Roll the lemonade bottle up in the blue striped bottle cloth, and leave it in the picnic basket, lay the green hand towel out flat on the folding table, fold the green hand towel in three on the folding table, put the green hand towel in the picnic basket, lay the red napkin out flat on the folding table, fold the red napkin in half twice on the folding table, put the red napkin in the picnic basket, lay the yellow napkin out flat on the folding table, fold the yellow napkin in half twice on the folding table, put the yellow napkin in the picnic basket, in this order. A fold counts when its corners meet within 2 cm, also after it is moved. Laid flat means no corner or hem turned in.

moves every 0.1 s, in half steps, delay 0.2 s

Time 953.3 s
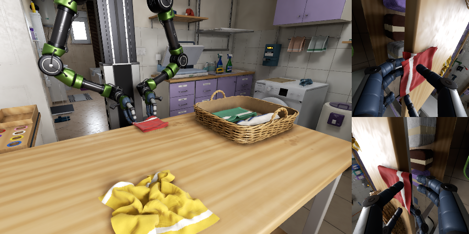C521 R446599481549570448463571560026t500478645i512521646m488521646e350527483 L472596491525570433537429440023t500521645i512481646m488481646e508529589

L503494495
L503494495
L503494495
L503494493
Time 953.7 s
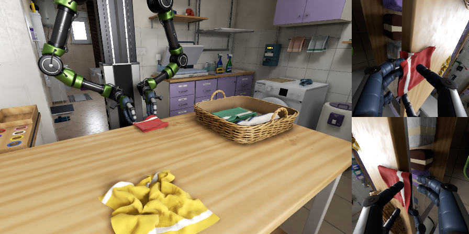C521 R446599481549570448463571560026t500478645i512521646m488521646e350527483 L472595491525570433537429440023t500521645i512481646m488481646e508528590

L505496493
L503496495
hold
hold
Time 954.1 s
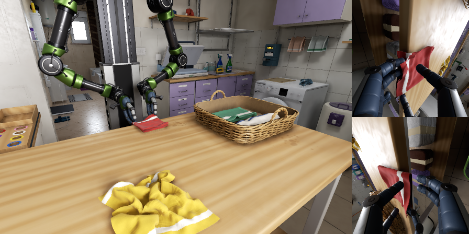C521 R446599481549570448463571560026t500478645i512521646m488521646e350527483 L473594490525570433537429440023t500521645i512481646m488481646e507528591

hold
L498502502t500496500i500504500m500504500
Lm500505500
L497504505t500496500i500504500
L497504507t500496500i500504500m500505500
